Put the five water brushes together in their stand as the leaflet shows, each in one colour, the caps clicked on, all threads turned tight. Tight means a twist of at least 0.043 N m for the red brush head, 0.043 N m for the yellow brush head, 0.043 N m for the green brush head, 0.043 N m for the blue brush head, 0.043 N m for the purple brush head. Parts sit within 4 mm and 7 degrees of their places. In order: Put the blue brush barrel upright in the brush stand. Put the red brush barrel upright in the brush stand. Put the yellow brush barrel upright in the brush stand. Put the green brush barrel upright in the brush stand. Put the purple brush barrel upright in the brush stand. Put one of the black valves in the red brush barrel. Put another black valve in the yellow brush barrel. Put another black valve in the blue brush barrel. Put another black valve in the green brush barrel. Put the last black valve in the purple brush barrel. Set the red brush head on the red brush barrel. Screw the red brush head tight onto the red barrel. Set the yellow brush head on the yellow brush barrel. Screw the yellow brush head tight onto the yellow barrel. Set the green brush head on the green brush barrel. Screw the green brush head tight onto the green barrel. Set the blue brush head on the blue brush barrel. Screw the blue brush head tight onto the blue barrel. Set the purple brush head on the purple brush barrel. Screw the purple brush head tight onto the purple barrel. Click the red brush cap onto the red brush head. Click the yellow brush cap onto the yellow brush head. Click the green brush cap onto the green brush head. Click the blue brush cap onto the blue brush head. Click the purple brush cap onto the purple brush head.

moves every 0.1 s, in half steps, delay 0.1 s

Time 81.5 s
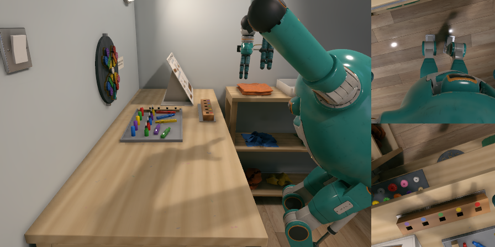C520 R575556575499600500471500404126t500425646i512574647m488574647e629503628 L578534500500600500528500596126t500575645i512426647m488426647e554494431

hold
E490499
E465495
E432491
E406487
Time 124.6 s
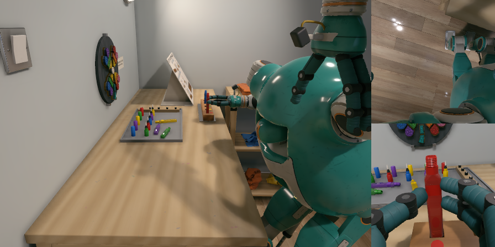C520 R531587557400499502502501600012t500486645i512515646m488515646e651567517 L562534358500600500474500597126t500575645i512426647m488426647e600513305

R500512500
R500512500
R500512500
R500510500
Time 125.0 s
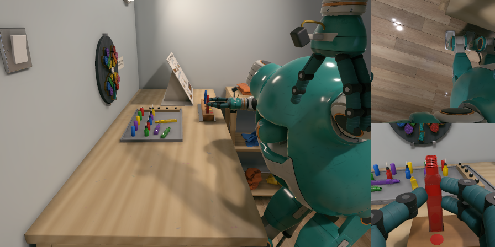C520 R531590557400499502502501600012t500486645i512515646m488515646e650569517 L562534358500600500474500597126t500575645i512426647m488426647e600513305

R500510500
R500512500
R501512502
R501512502
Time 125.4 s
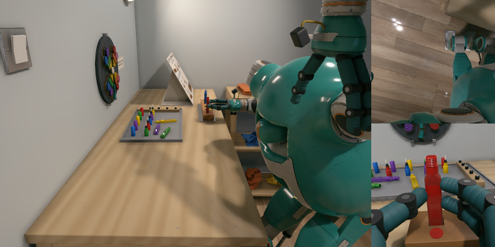C520 R531592557400499502501501600012t500486645i512515646m488515646e650570517 L562534358500600500474500597126t500575645i512426647m488426647e600513305

R500512500
hold
hold
R500502500t500513495i500488496m500489496
Rt500506498i500494498m500495498
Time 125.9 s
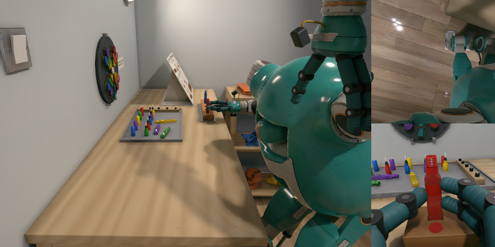C520 R531594557400499501501501600012t500486645i512515646m488515646e649572517 L562534358500600500474500597126t500575645i512426647m488426647e600513305

Rt500499500i500501500m500501500
Rt500498500i500502500m500502500
Rt500497500i500503500m500503500
Rt500497500i500504500m500504500
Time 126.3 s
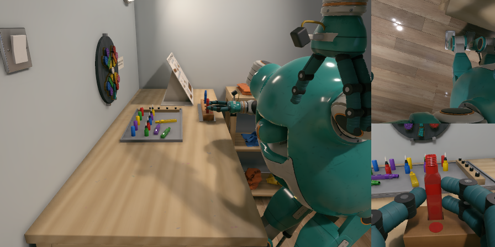C520 R531594557400499502501501600015t500484646i512516647m488517646e649572517 L562534358500600500474500597126t500575645i512426647m488426647e600513305

Rt500493500i500506500m500506500
R500500500m500504500
hold
hold
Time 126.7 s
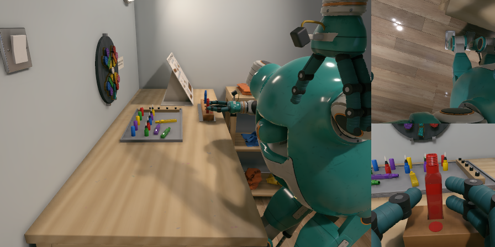C520 R531594557400499502502501600027t500478646i512522647m488522646e649572517 L562534358500600500474500597126t500575645i512426647m488426647e600513305

hold
R506496500
R517488500
R532476499e514476474
R540464501e517466469
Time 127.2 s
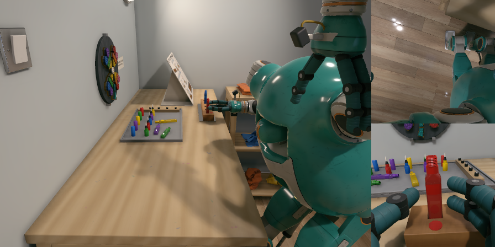C520 R533593557400499502502501600029t500476646i512523647m488522646e650570515 L562534358500600500474500597126t500575645i512426647m488426647e600513305

R522444501e517458481
R492422503e509454507
R463412503500498500500e500458536
R441412502500496500500
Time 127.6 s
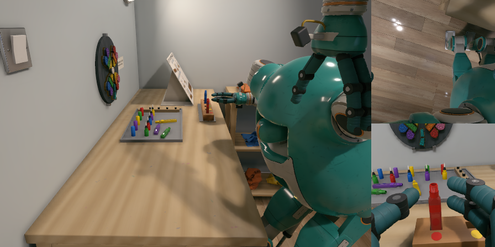C520 R537581557400499502502501600029t500476646i512523647m488522646e653561513 L562534358500600500475500597126t500575645i512426647m488426647e600513305

R429416497500492500500e479460584
R424422495501490502500e469458594
R417432487499490503500e458464598
R410444479499490503500e446476600
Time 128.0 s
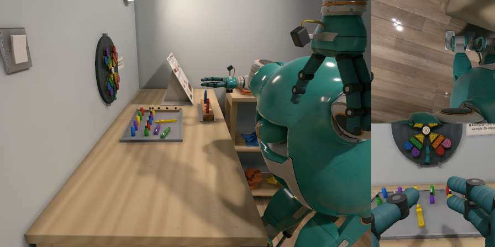C520 R523563557400500496496501600029t500476646i512523647m488522646e649551530 L562534358500600500475500597126t500575645i512426647m488426647e600513305

R406470469501490502500e435500599
R404504464501488502500
R411540465500488500500
R422564470502490499500
